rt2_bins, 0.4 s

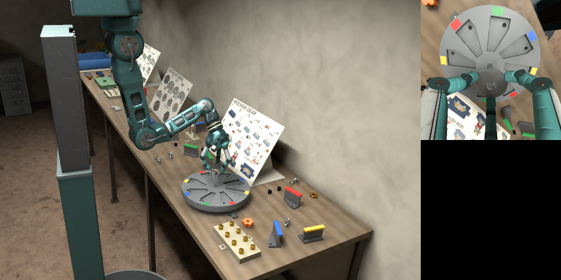R 413 -14 148, 0 0 -100, -51 86 0, 51, tips 0 -33 152, 30 17 152, -29 17 152. Base. Camera -71 -1238 878, 31 85 -42, 94 -33 3

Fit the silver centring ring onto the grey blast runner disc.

0 129 127 119 127 127 128 194 128 128 128 128 128 128 128 128 128 128 128 128
